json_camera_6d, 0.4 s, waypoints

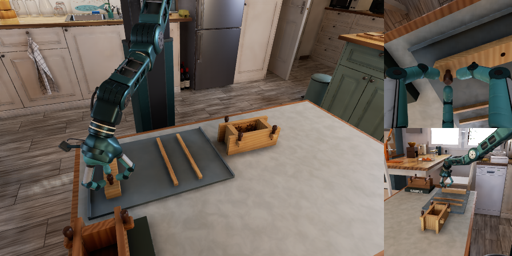R -230 145 613, -2 82 57, 49 -49 72, 33, tips 0 -25 136, 22 12 137, -21 12 136. Base. Camera 534, 2 -82 -57
{"arm": {"position": [-0.230, 0.145, 0.613], "rotation": [-0.873, -0.293, 0.389, 0.487, -0.490, 0.723], "gripper": 0.033, "thumb": [0.000, -0.025, 0.136], "index": [0.022, 0.012, 0.137], "middle": [-0.021, 0.012, 0.136]}, "base": [0.000, 0.000, 0.000]}

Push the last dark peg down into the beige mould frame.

{"arm": {"position": [-0.230, 0.145, 0.613], "rotation": [-0.873, -0.293, 0.389, 0.487, -0.490, 0.723], "gripper": 0.017, "thumb": [0.000, -0.017, 0.136], "index": [0.013, 0.007, 0.137], "middle": [-0.015, 0.009, 0.136]}, "base": [0.000, 0.000, 0.000]}
